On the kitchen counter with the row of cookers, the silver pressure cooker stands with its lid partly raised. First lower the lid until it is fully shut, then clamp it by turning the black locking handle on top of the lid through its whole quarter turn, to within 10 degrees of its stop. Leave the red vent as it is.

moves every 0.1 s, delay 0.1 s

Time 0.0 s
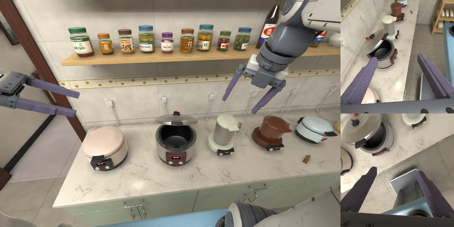C539 R553563336492596526588519456080e540507248 L439554323576557531539499408080e446507256

hold
R498501502500501501500
R495504504499503503494
R489509510497508507500
R483515517495512512483
R475521526494517517500
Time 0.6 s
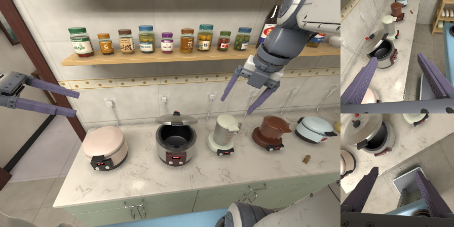C539 R551565338489596525584522451060e540507250 L439554323576557531539499408080e446507256

R468528534492521521476
R462533540492524523500
R458536544491526525478
R457538546491526525500
R457540546491525524490
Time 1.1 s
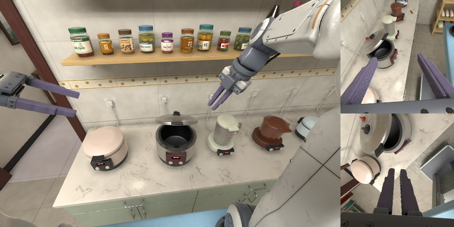C539 R536577353467592521554537424011e544506267 L439554323576557531539499408080e446507256

R458542546492525523500
R458543544492524523500
R460545542493524523500
R463547540493523522500
R469547533494521519500
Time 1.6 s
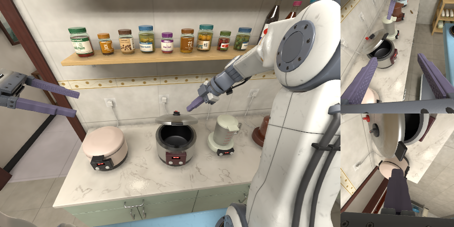C539 R519596372445580525511536408000e546511289 L439554323576557531539499408080e446507256

R476545524494517516500
R484538515496513512500
R492528507498508508500
R496517502
R499508500
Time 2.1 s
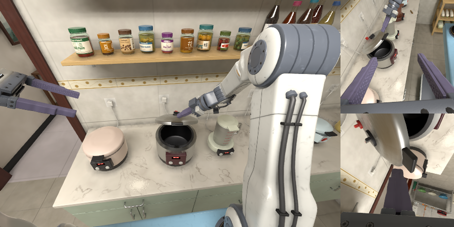C539 R510612380436570532485529405000e546518305 L439554323576557531539499408080e446507256

hold
R500501500500501500500
hold
hold
R499504496
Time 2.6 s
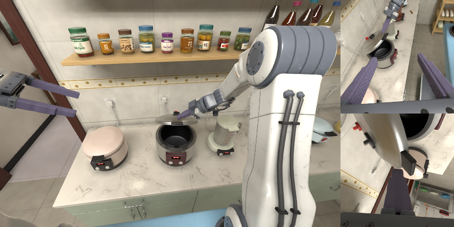C539 R510614380436570533483529406000e547519306 L439554323576557531539499408080e446507256

R499509492499500500500
R498518486498501501500
R498525482495502502500
R498532478492504502500
R499537476489506503500
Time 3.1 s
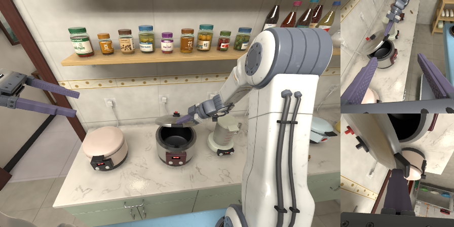C539 R509620376436570531482526405000e547520307 L439554323576557531539499408080e446507256

R499540476486508503500
R499543477485509504500
R499544480485509504500
R500545482485509504500
R500543486487507503500
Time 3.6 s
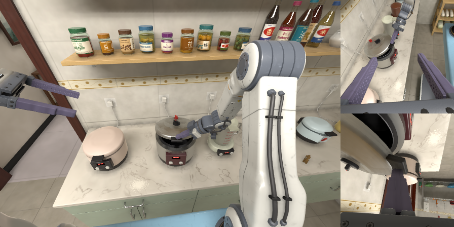C539 R509637366435572525470505405000e547525315 L439554323576557531539499408080e446507256

R500540489490506503500
R500533492493504502500
R500527494496503501500
R500519497
R500514498
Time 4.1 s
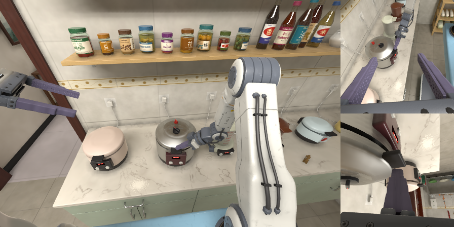C539 R509652362434573520463492408000e549536325 L439554323576557531539499408080e446507256

hold
R500504499499500500500
hold
hold
hold
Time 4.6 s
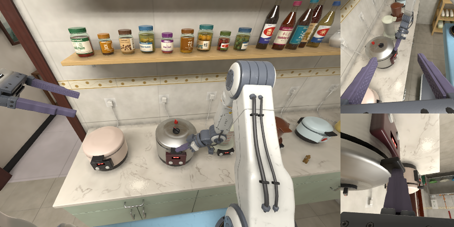C539 R509655362434573520462491408000e549539328 L439554323576557531539499408080e446507256

R500493501499501498500
R500486503498503495510
R500476508495505491507
R500469513493507487514
R501466520491509484500
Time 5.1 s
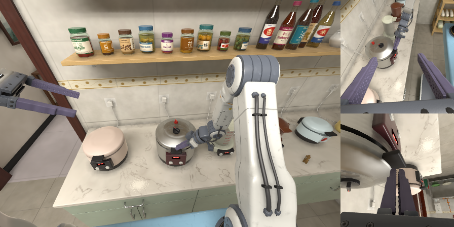C539 R509650363440578519459491409004e547534324 L439554323576557531539499408080e446507256

R501467525491510483538
R501473530491510482500
R501479534491511482500
R501486535490511482500
R502493535490511482500
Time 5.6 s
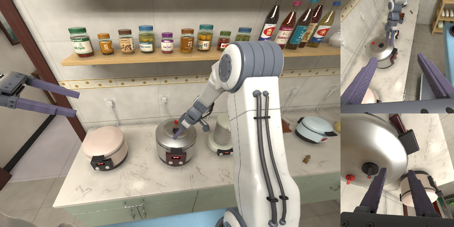C539 R509638374464592515445491417042e538526315 L439554323576557531539499408080e446507256

R502500533490511482500
R502506532491511482503
R502512528491511482500
R502517524491510483500
R502521517494508487500
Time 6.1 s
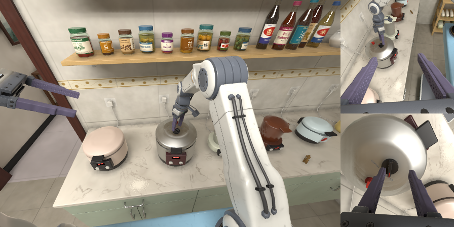C539 R509640388490599504431496428045e530535324 L439554323576557531539499408080e446507256

R501522512497505492500
R501518506
R500514503
R500508501500500500500
hold
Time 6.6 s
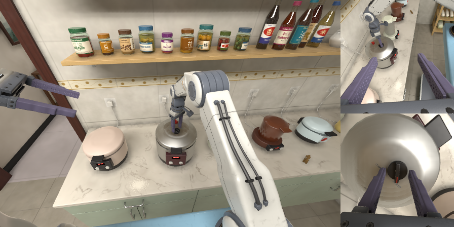C539 R510647392500600500427500432045e526546331 L439554323576557531539499408080e446507256

hold
hold
R499501500500500500477
R498502501500500500460
R498503501500500500460
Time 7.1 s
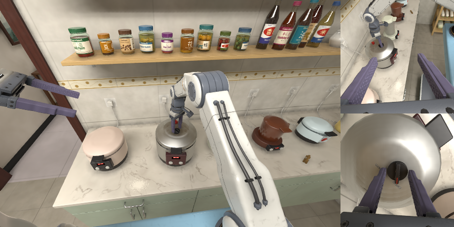C539 R510648392500600500427500432028e525547331 L439554323576557531539499408080e446507256

R498502501500500500487
hold
R499501501500501500500
R499501501500510500500
R499501501500521500500
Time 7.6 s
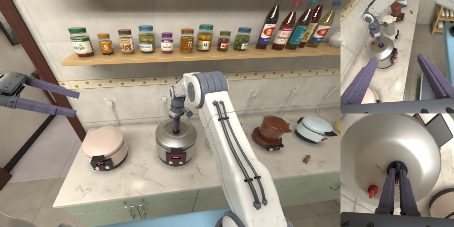C539 R507648395500600500426500433008e522547334 L436554327576557531538499407080e442507259

R499501501500536500500
R499501501500548500500
R499501501500557500500
R499501501500562500500
R499501501500562500500
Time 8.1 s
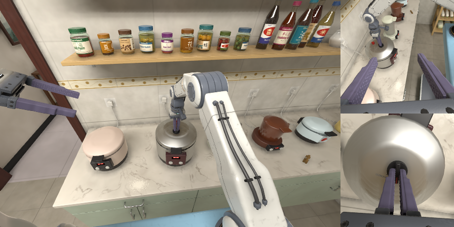C539 R507648395500600500401500486008e522547334 L436554327576557531538499407080e442507259

R499501501500560500500
R499501501500554500500
R499501501500547500500
R499501501500536500500
R499501501500525500500
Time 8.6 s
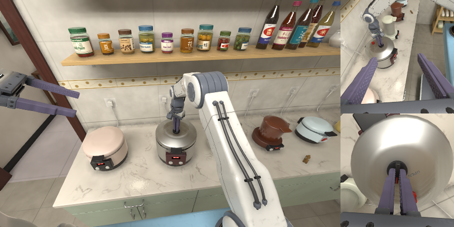C539 R507648395500600500421500561008e522547334 L436554327576557531538499407080e442507259

R499501501500514500500
hold
hold
hold
R500500500500500500500
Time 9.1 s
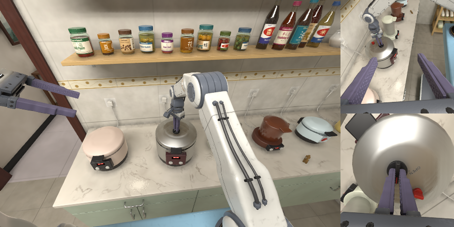C539 R507648395500600500431500573008e522548334 L436554327576557531538499407080e442507259

hold
hold
hold
R500500500500500500537
R500500500500501500500
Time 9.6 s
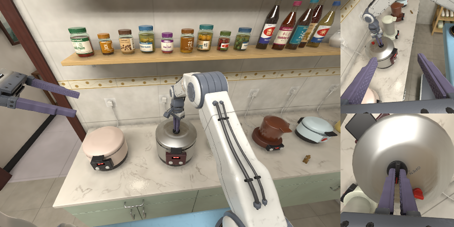C539 R509648392500600500431500572008e525547331 L439554323576557531539499408080e446507256

R499500500
R499500500500502500500
R500500500500501500504
R500496500
R501491499500500501515
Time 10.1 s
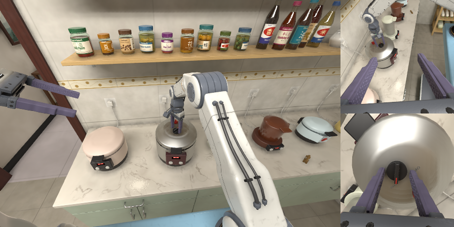C539 R509648392500600500432500573049e525547331 L439554323576557531539499408080e446507256

R503483495502500506500
R506478491503500512515
R511474486505500517500
R514472482506500520500
R518471479506500521500
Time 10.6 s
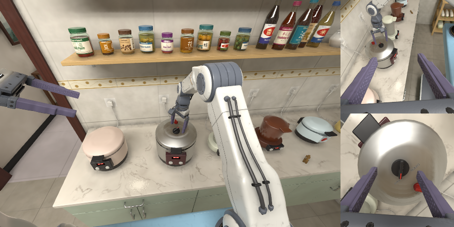C539 R511640389486599504433488573079e530539327 L439554323576557531539499408080e446507256

R521471476506500521500
R523471475505500521500
R525470475506500521500
R525470478505500521500
R525472481505500520500
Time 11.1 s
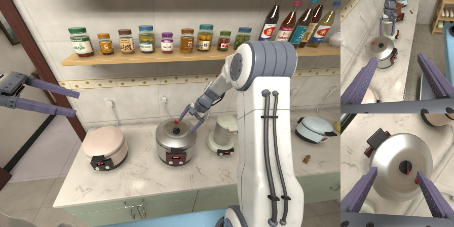C539 R521628379457589512441462571079e544526316 L439554323576557531539499408080e446507256

R520477486504499516500
R515483491503499511500
R509490495502500506500
hold
R501499499500500501500
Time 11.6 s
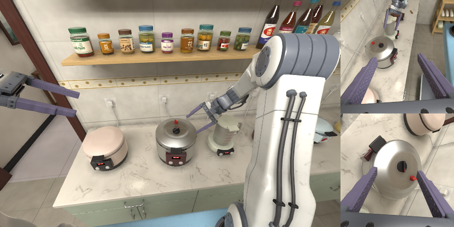C539 R528620374441579516449448568079e553522310 L439554323576557531539499408080e446507256

R500500500
hold
hold
hold
hold
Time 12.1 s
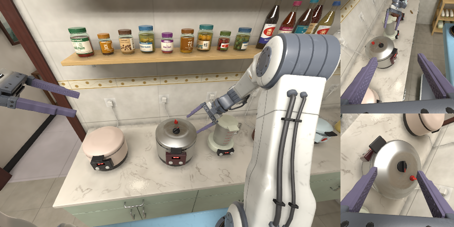C539 R528620374440579516449447568079e554522310 L439554323576557531539499408080e446507256

hold
hold
hold
hold
hold
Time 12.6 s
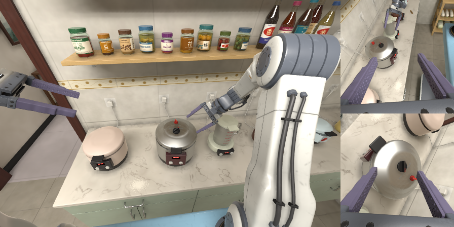C539 R528620374440579516449448568079e554522310 L439554323576557531539499408080e446507256

hold
hold
hold
hold
hold
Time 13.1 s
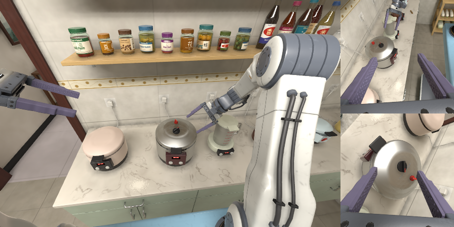C539 R528620374440579516449448568079e554522310 L439554323576557531539499408080e446507256

done
